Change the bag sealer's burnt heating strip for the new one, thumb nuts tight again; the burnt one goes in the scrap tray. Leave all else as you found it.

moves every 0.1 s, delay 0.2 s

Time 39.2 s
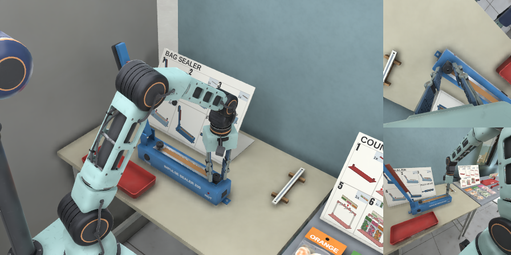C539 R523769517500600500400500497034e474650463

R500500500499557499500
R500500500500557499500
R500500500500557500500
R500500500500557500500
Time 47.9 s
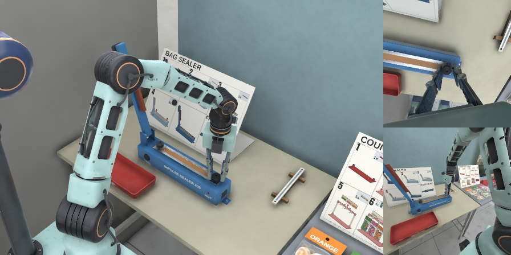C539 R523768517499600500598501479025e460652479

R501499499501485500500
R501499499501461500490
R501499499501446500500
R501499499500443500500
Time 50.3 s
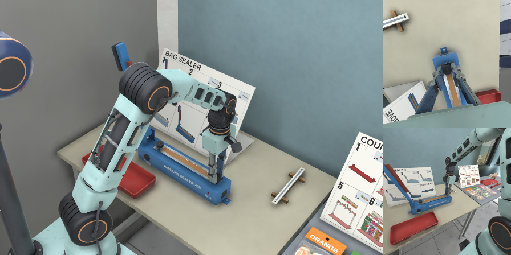C539 R523769517500600500457500410024e479650458

R502497500500457500500
R502497500500480500500
hold
hold
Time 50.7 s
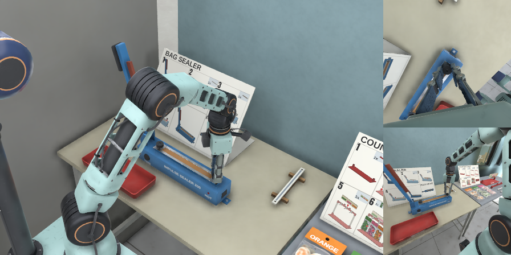C539 R523769517500600500525500403024e483651455

R500500500
hold
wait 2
R500500500500500500510
hold
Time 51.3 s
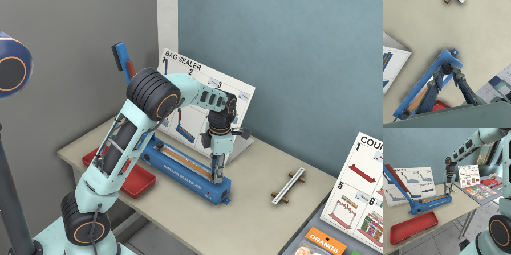C539 R523769517500600500527500404024e483651455

hold
hold
R500500500500503500500
R501499500500522500500
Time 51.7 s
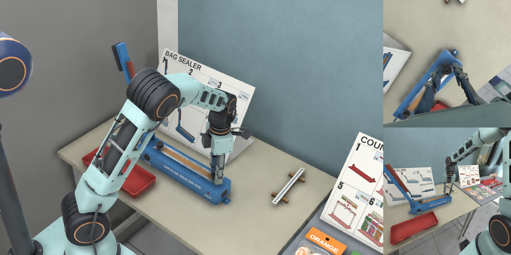C539 R523769517500600500527500404034e483651455

R502498500500544500500
R501498501500555499500
R500499500500557499500
R499500500499558500500
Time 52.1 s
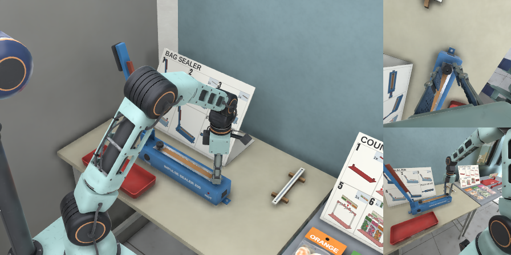C539 R524768517500600500473500404034e480650457

R500500500500557500500
R500500500500558500500
R500500500500557500500
R500500500499557500500
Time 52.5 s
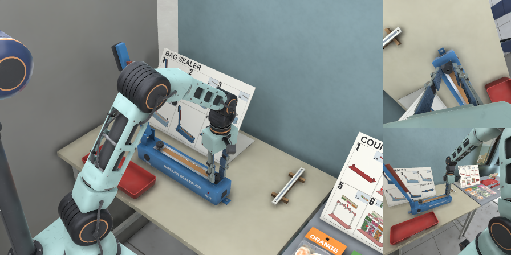C539 R523768517500600500409500458034e476650461

R500500500499557500500
R500500500500558500500
R500500500500557500500
R500500500499558500500
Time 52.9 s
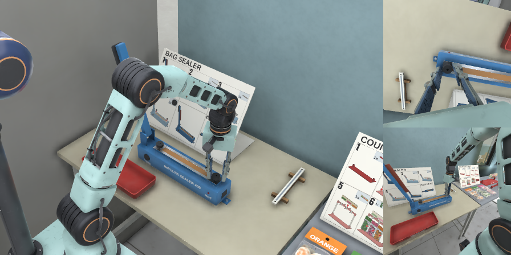C539 R524768517500600500409500541034e473649465

R500500500499558500500
R499501500499557500500
R499501500500557499500
R500500500500558499500
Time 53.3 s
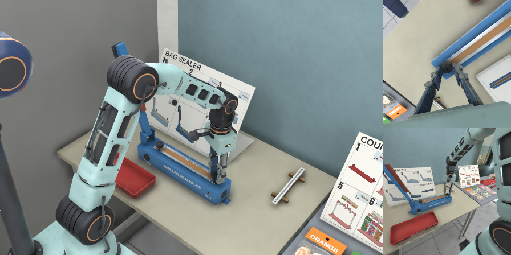C539 R523768517499600500473500596034e469650468

R500499500499557500500
R500500500499558500500
R500501500500557500500
R500500500500558499500
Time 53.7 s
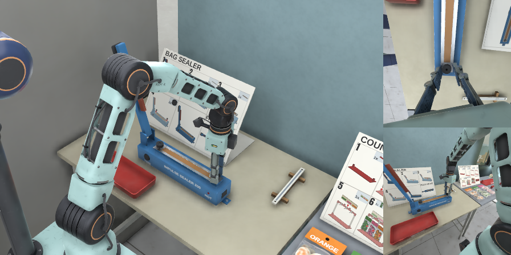C539 R523768517500600500555501583034e466650472

R500500500499557500500
R499501500499558500500
R500500500499554499500
R500500500500536499500
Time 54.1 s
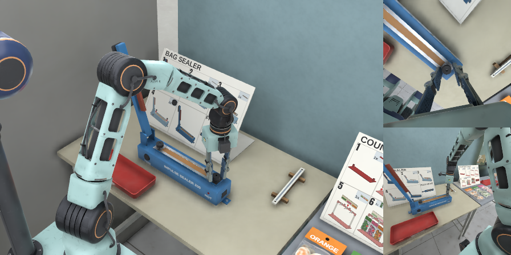C539 R523768517499600500599501512034e462651476

R500500500500514500484
hold
R500500500500500500500
hold
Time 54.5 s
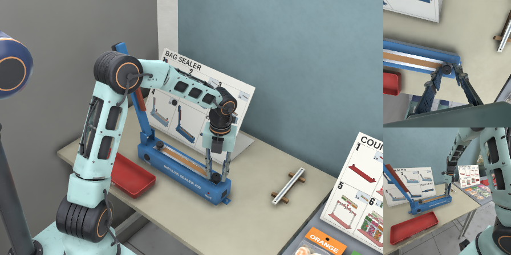C539 R523768517500600500598500479028e460652478

hold
hold
R501500500500497500500
R501500500500478500490
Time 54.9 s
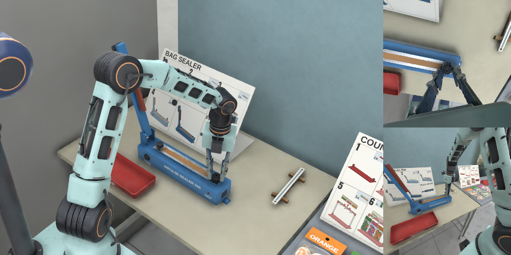C539 R523768517500600500598500479025e460652478

R501500500500456500500
R501500500501444500500
R501500500501443500500
R501500500501442500500
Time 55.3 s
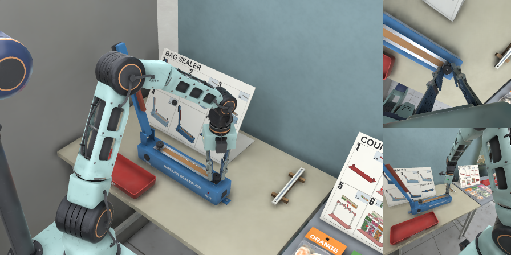C539 R523768517500600500595500532025e463651475

R502500500501442500500
R502499500501441500500
R502499500501441500500
R502499500501442500500
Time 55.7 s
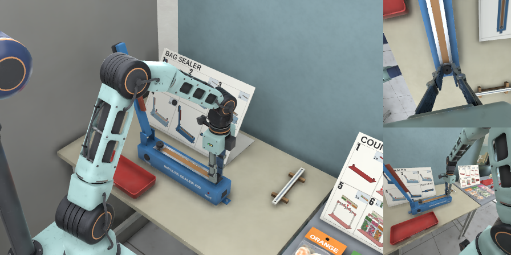C539 R523768517500600500536500593025e466650471

R502499501501442500500
R502499501501442500500
R502499501501442500500
R502499501501442501500
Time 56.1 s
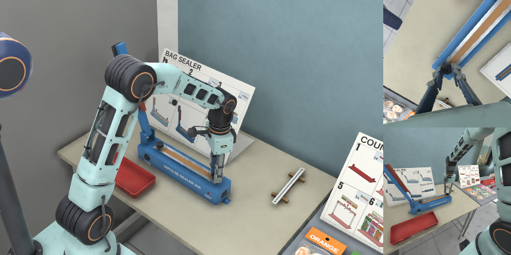C539 R523768517500600499444501583025e470649467

R502499501501442501500
R502499501501442501500
R502499501501442500500
R502499501501441501500
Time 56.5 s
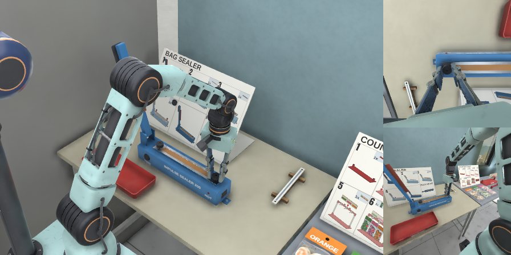C539 R523768517500600499402500522025e473649464

R502499501501441501500
R502498501501442501500
R502498501501443500500
R502498501501442500500
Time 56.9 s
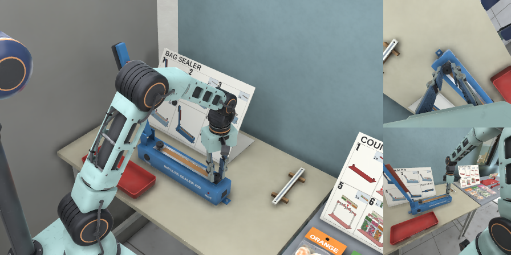C539 R523768517500600499420499440025e477650460

R502498501501442500500
R502498501501441500500
R502498501501445500500
R502498500501463500500
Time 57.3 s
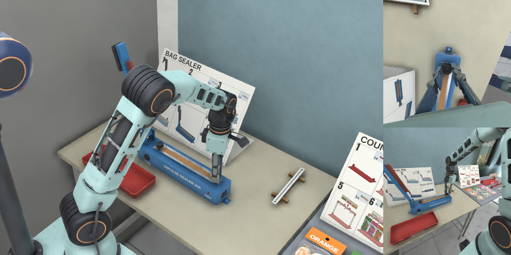C539 R523768517500600499494499400025e481650457

hold
hold
hold
R500500500500500500500
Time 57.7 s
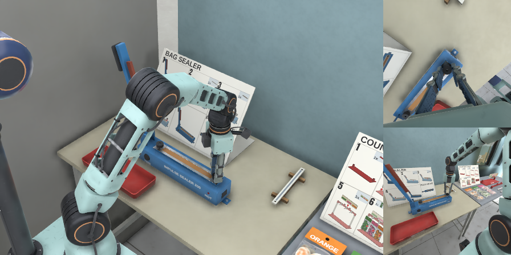C539 R523768517500600499527499404025e482651455

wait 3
R500500500500500500510
R500500500500500500508
hold
hold
R500500500500507500500
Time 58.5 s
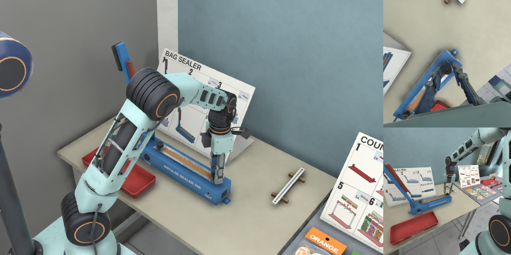C539 R523768517500600499527499404033e482651455

R501499500500528500500
R501499500500548500500
R500499501500557499500
R500500501500558499500
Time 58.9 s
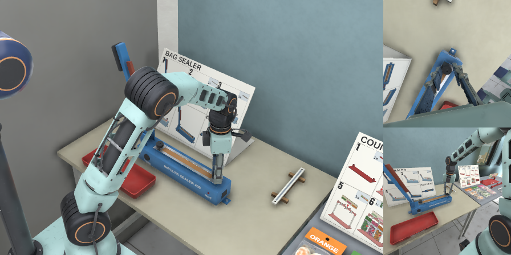C539 R523768517499600500488500401033e481650457

R500500500500557500500
R500500499500557500500
R500500500499557500500
R499500500499558500500
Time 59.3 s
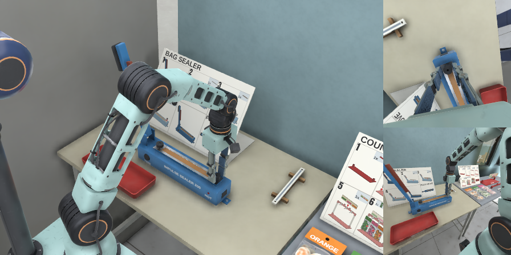C539 R523768517500600500417500445033e476650460

R500500500500558500500
R500500500500557499500
R500500500499557500500
R499501501499557500500
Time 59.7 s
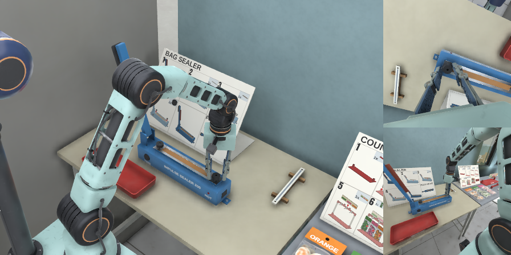C539 R523768517500600500408500538033e473649464

R500501500500557500500
R500500500500557500500
R500500500499558500500
R499500500499558500500
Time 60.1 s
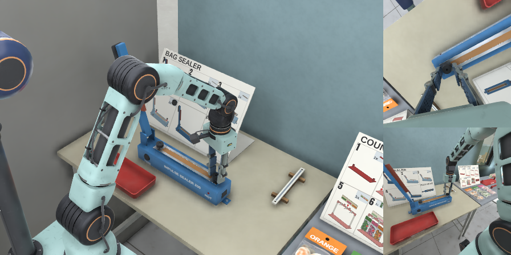C539 R523768517500600500458500591033e470649467

R500500500500558499500
R500500500500557499500
R500500500499558500500
R500500500499558500500
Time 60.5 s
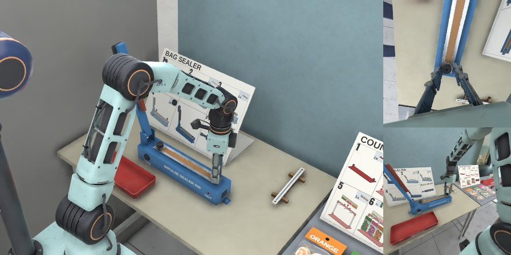C539 R523768517500600500542500591033e466650471

R500500500500557500500
R499501500500557500500
R500501500499557500500
R500500500499550499500
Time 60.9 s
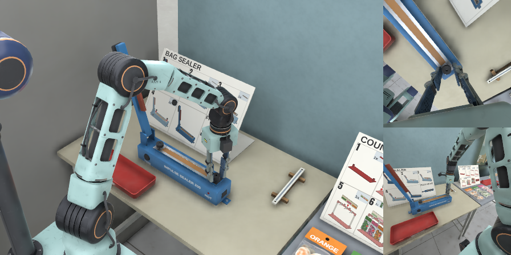C539 R523768517499600500597501526033e462651475

R500500500499529499500
R500500500500509500484
R500500500
hold
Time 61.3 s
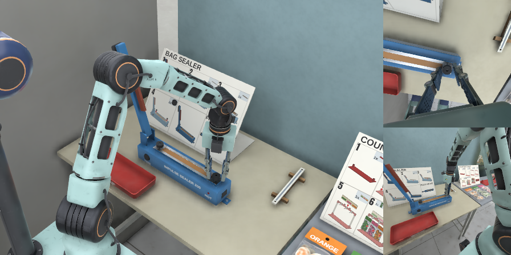C539 R523768517500600500598500479032e460652478

hold
hold
hold
R500500500500493500490
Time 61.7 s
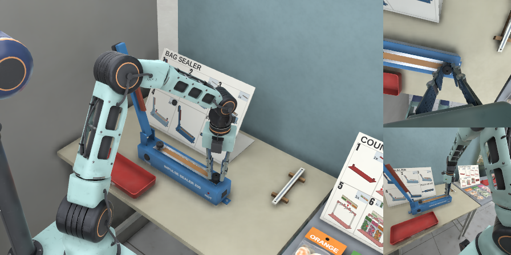C539 R523768517500600500598500479025e460652478

R500500500500471500500
R500499499500452500500
R501499499500444500500
R501499499501443500500
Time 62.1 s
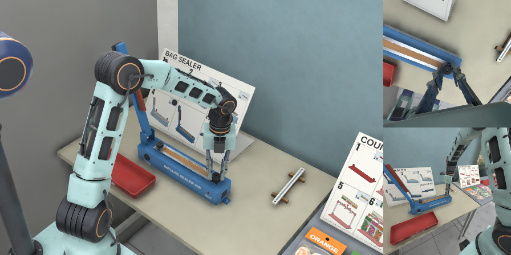C539 R523768517500600500598500519025e462651476

R501499500501442501500
R501499500500442501500
R502499500500442500500
R502499500501442500500
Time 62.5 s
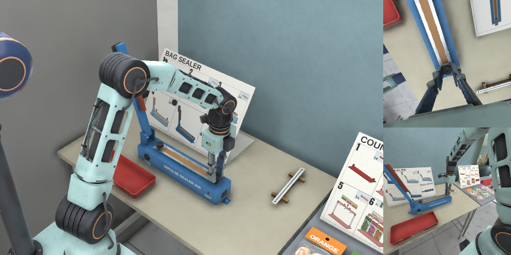C539 R523768517500600499540501592025e466650472

R502499500501443500500
R502499500501443500500
R502499501501442500500
R502499501501443500500
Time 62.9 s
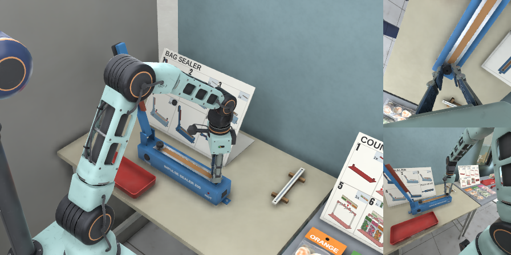C539 R523768517500600500466500594025e469649468

R502498501501443500500
R502498501501442500500
R502498501501443500500
R502498502501442500500
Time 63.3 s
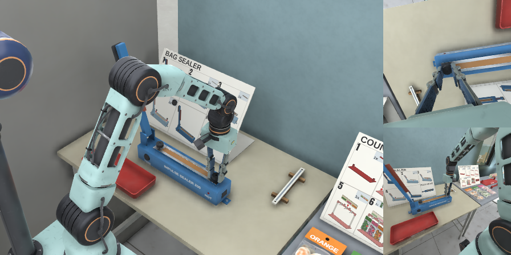C539 R523768517500600500407500536025e472649464

R502498502501442500500
R502498502501442500500
R501498501501443500500
R501498501501443501500
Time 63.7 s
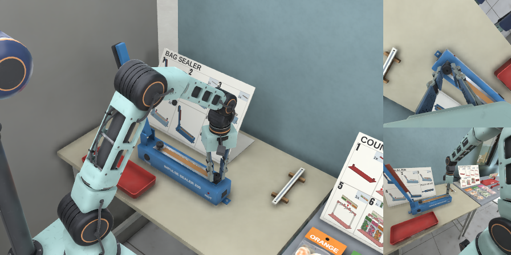C539 R523768517500600499413500451025e476650461

R501498501501443501500
R501498501500442500500
R501498501500442500500
R501499500500449500500
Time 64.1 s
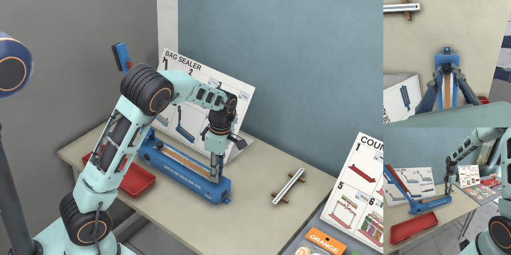C539 R523768517500600500479500402025e480650457

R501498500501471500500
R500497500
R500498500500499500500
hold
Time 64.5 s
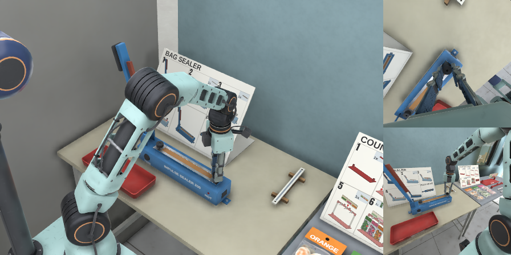C539 R523767517500600500527500404025e482650455

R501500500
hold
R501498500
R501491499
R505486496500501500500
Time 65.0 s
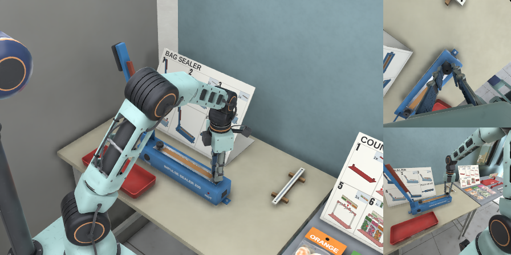C539 R523767517500600500527500404025e482651455

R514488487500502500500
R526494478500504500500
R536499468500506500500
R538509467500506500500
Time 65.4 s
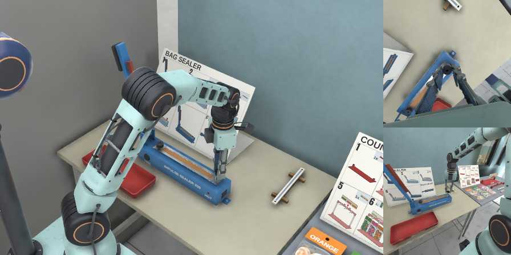C539 R530762512500600500524500403026e481650452

R530529474500505500500
R518546485
R507549494
R502541499500500499500
